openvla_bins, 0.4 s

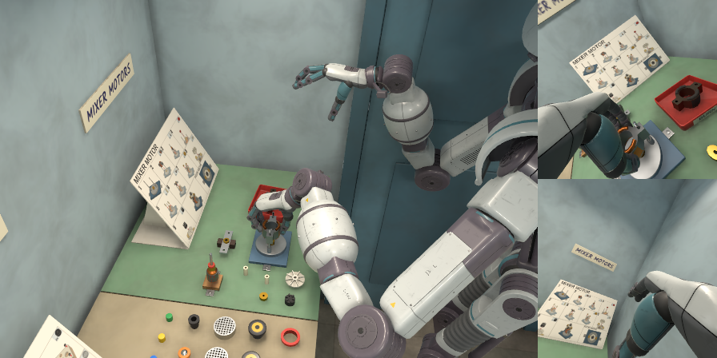R 141 -240 1453, -58 56 59, -73 -67 -9, 119, tips 21 -14 152, 30 130 154, 6 130 154. L 7 148 1493, -4 77 64, 95 23 -22, 47, tips 22 -22 153, 33 -89 155, 8 -89 155. Base. Camera 1156, 1 -77 -63

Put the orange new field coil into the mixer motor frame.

128 128 128 128 128 128 255 128 128 128 128 128 128 128 128 128 128 138 137 128 128 128 68 128 128 128 128 128 128 128 128 128 128 128 128
